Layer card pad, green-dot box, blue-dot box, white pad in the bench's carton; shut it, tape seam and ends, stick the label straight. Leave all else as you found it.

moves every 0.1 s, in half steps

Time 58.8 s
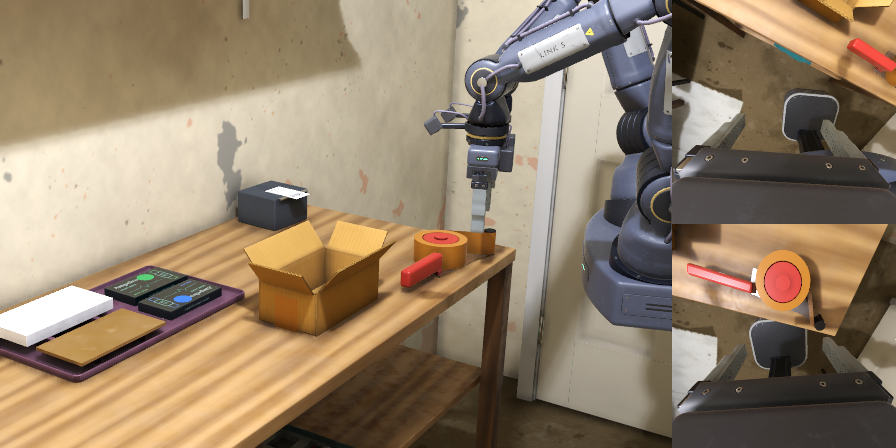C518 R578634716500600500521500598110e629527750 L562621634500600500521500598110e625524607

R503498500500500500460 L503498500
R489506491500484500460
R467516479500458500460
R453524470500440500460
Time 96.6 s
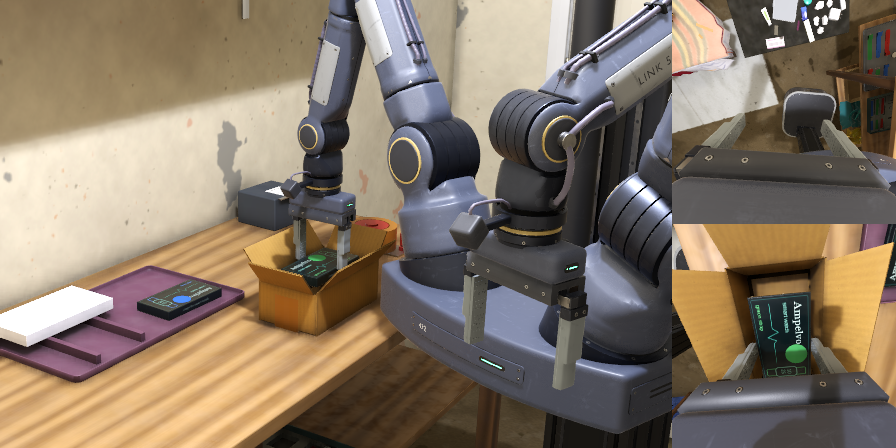C518 R497650659500600500415500553077e510518647 L549606472500600500440500580110e610509501

R501572499
R503558500
R501540501500498500510
R501520499500498500506
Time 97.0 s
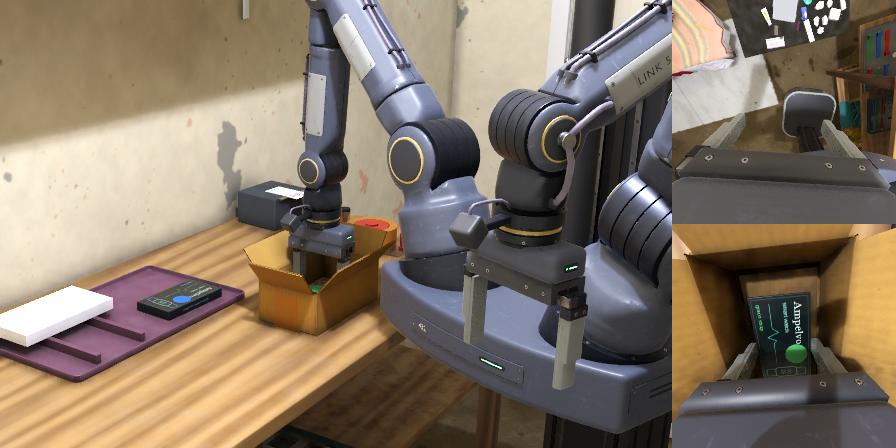C518 R497665658500600500415500553077e500529656 L549606472500600500440500580110e610509501

hold
R503504500
hold
hold
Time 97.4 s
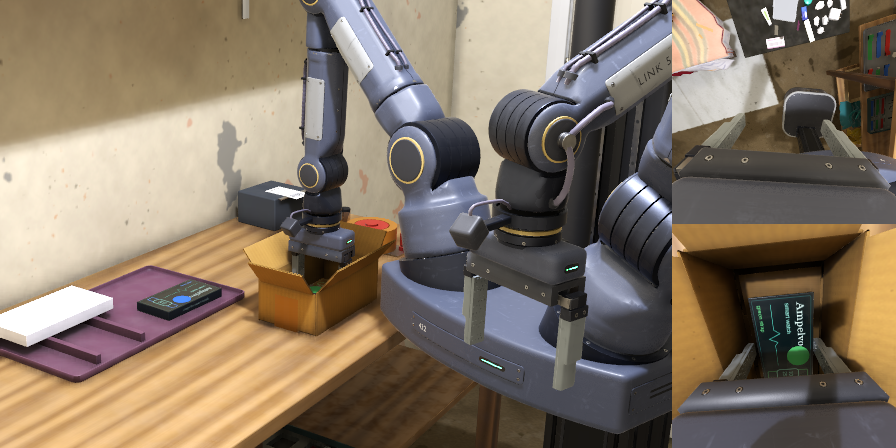C518 R497667658500600500415500552083e499530657 L549606472500600500440500580110e610509501

hold
hold
R500456500
R500414500
R504398499
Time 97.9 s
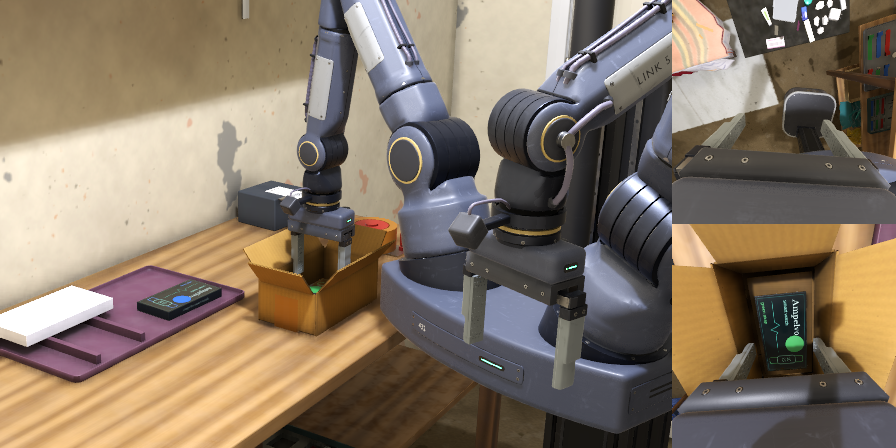C518 R497655658500600500415500552083e507521651 L549606472500600500440500580110e610509501

R501402499500500500508
R492404500
R477412499
R448440497
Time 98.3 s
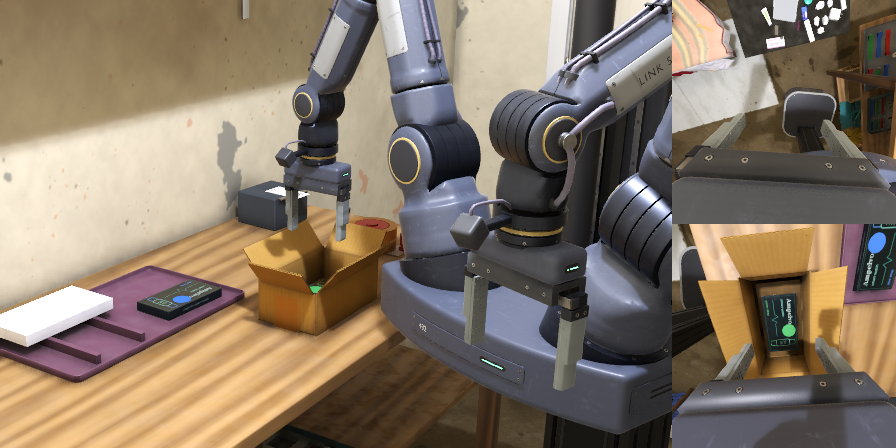C518 R493635658500600501415499552091e522509634 L549606472500600500440500580110e610509501

R418470497
R404490497
R401498496
R401498496
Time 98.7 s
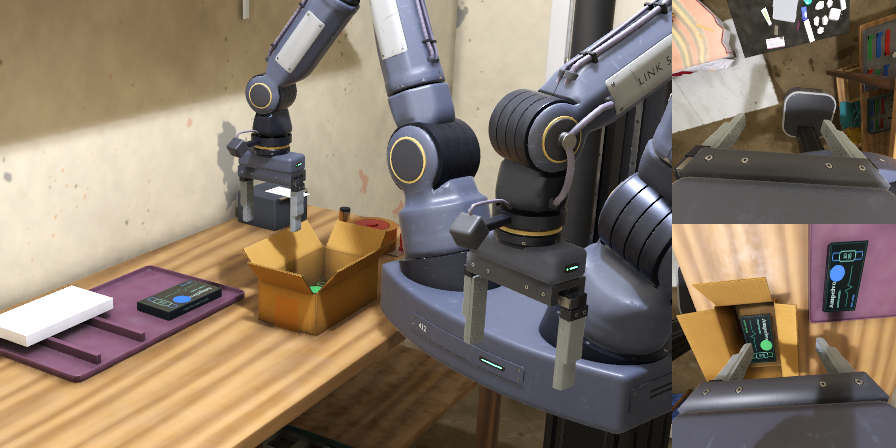C518 R472633657500600500415500552091e517511638 L549606472500600500440500580110e610509501

R401498496e458530537
R403500495
R405500498
R403504495
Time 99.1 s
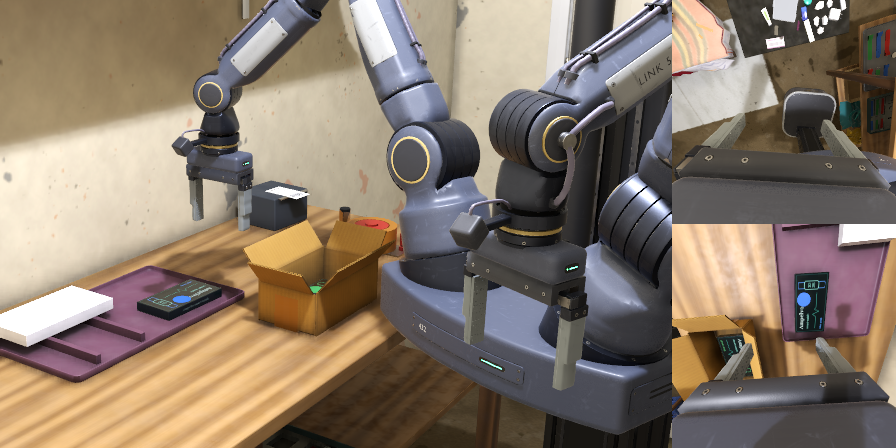C518 R453633657501600500415500552091e507519645 L549606472500600500440500580110e610509501

R408514495
R417534496
R429550497
R462534500
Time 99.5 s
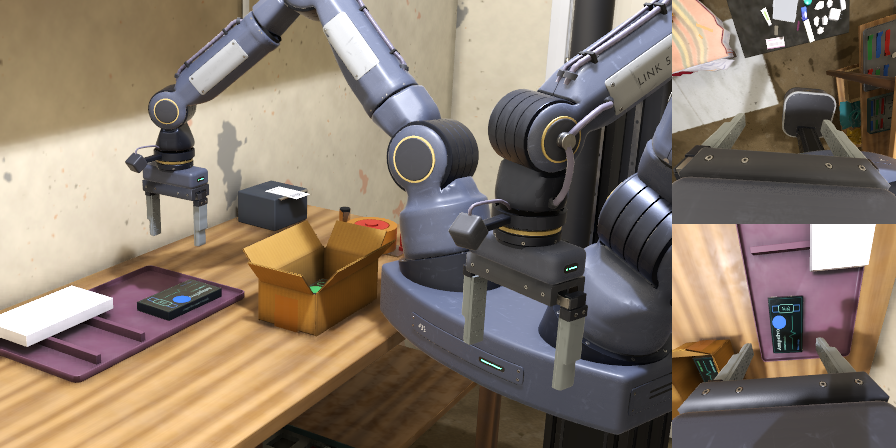C518 R433641656501600500415501552091e493530650 L548606472500600500440500580110e610509501

R490512501
hold
hold
hold
hold
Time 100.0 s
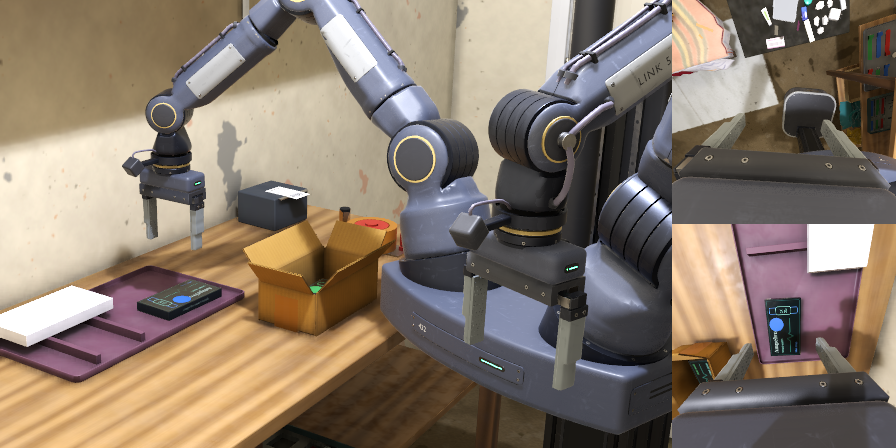C518 R432642656500600500415500552091e491532650 L549606472500600500440500580110e610509501

R504496499
hold
hold
hold
R505534506500504500500
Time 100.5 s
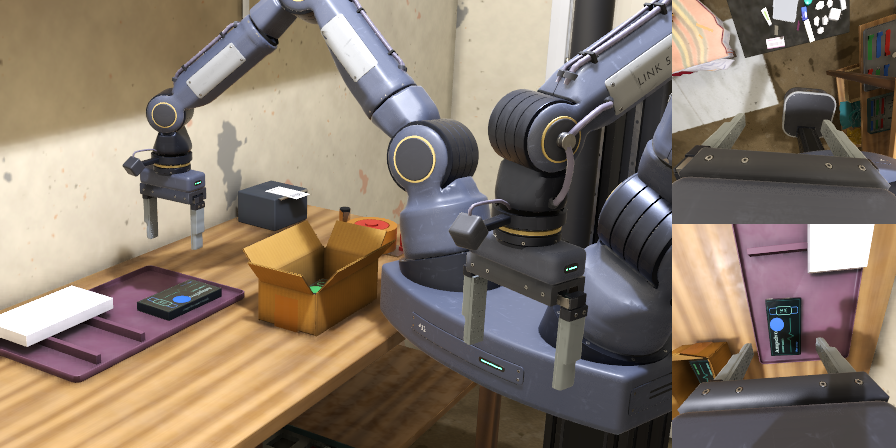C518 R433642656500600500415500552091e491531650 L549606472500600500440500580110e610509501

R509570513500506500500
R508582514
R505574512500504503500
R504564504
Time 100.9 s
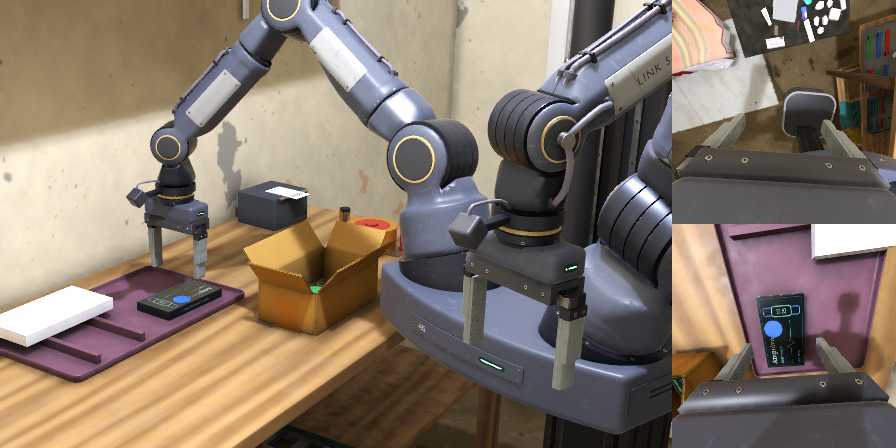C518 R433658658500600500417500555091e485540653 L548606472500600500440500580110e610509501

R504554502
R503544500500500500500
R503532500
R503514500
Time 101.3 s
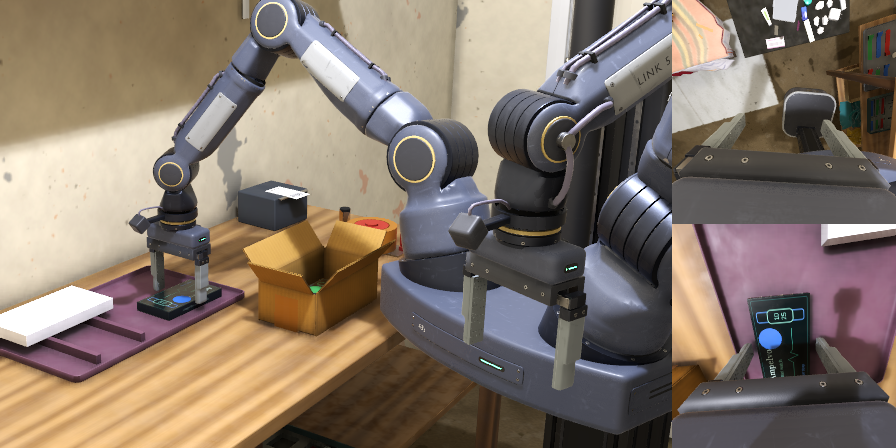C518 R434667659500600500417500556091e481547655 L549606472500600500440500580110e610509501

hold
hold
R503498500500500500481
hold
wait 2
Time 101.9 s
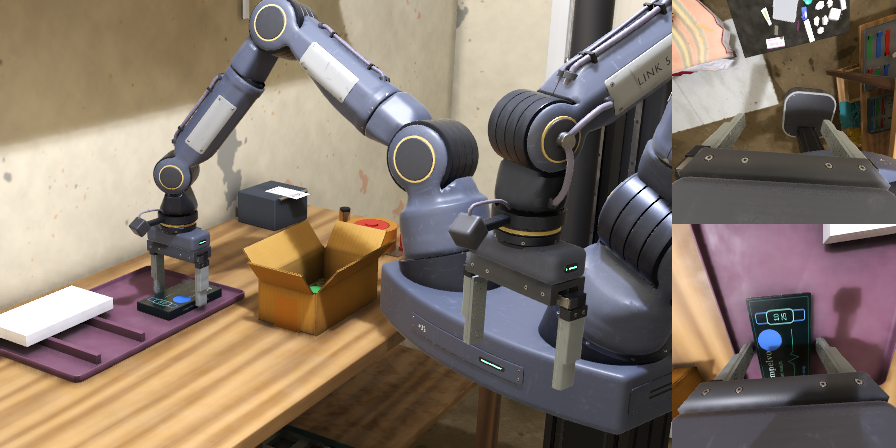C518 R434669659500600500417500556087e481547655 L549606472500600500440500580110e610509501

hold
hold
hold
R501498499500500500494
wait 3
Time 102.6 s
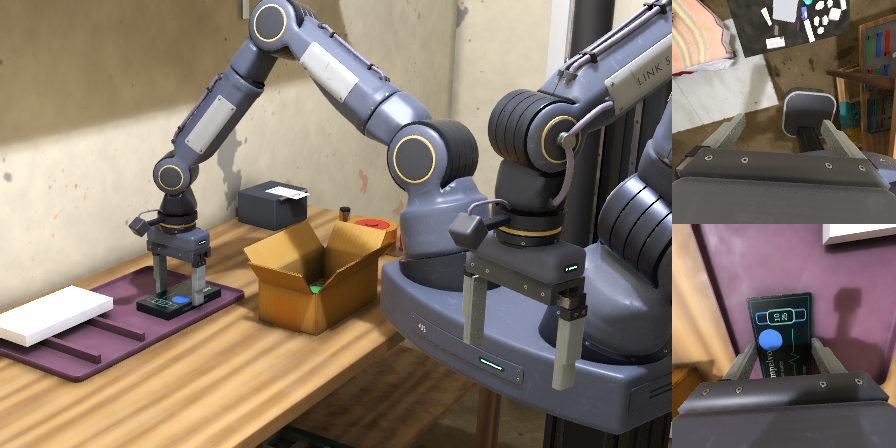C518 R434669659500600500417500556077e481547655 L549606472500600500440500580110e610509501

R503468500
R503436500e528460498
R503412500e538448494
R504404502
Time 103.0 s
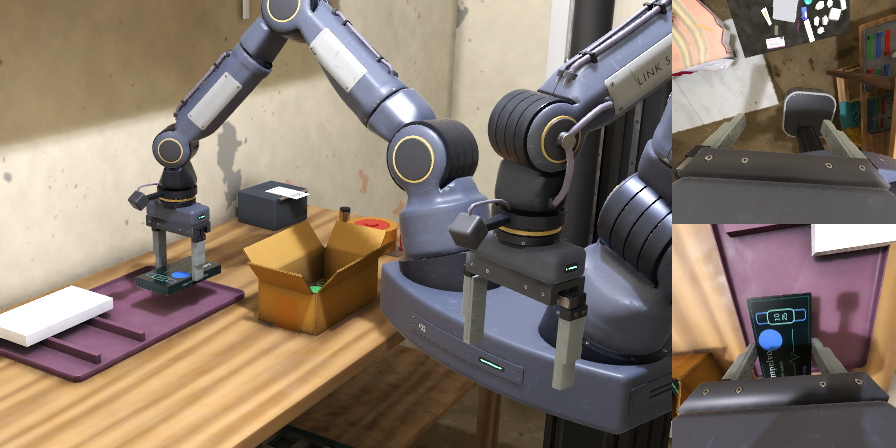C518 R434655659500600500417500556077e486540654 L549606472500600500440500580110e610509501

R506402500
R511404500
R537418498
R565438499
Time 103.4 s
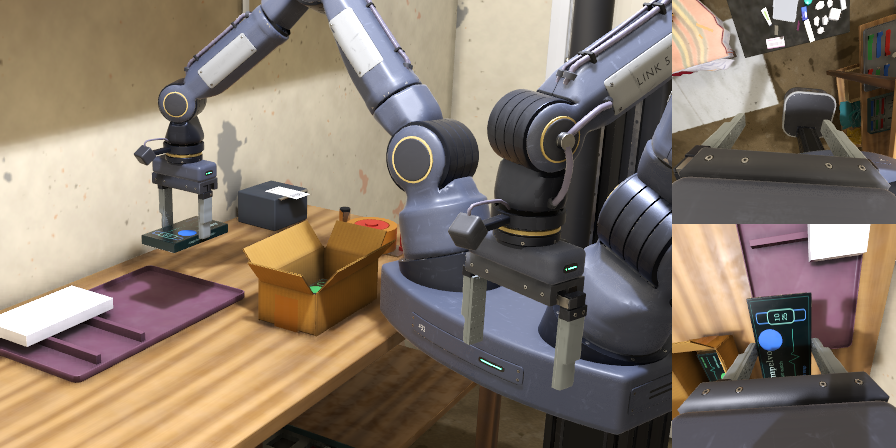C518 R437638658500600500417500556077e496528650 L548606472500600500440500580110e610509501

R586466499500498500500
R596488498
R598498499500498500500
R600500499
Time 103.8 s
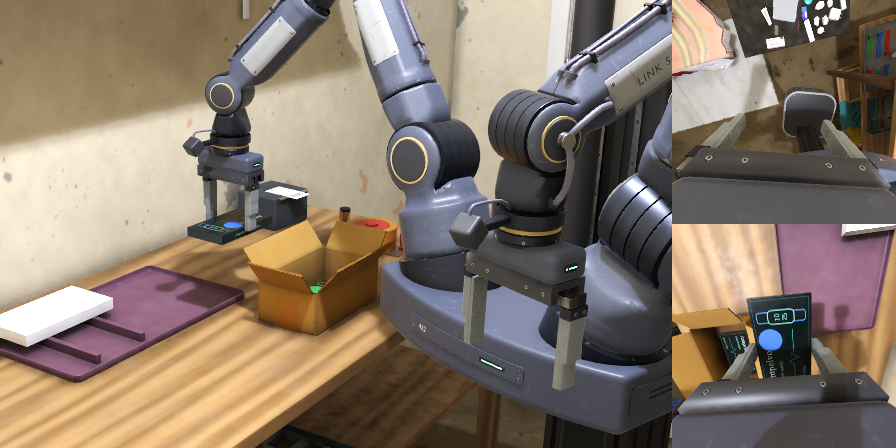C518 R457633658499600500416499554077e509517644 L549606472500600500440500580110e610509501

R600500499
R602500498499498499500
R598500499
R600502499500498500500
